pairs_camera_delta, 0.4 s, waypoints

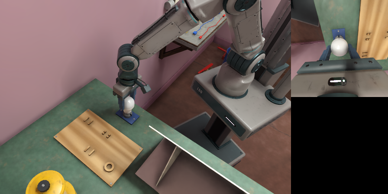R -73 20 832, -8 65 76, -61 57 -56, 55. Camera 738, 9 -65 -75

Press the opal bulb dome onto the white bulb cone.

position x=+0 y=+0 z=+0 rotation rx=+0.1 ry=+0.3 rz=-0.2 grip=+20
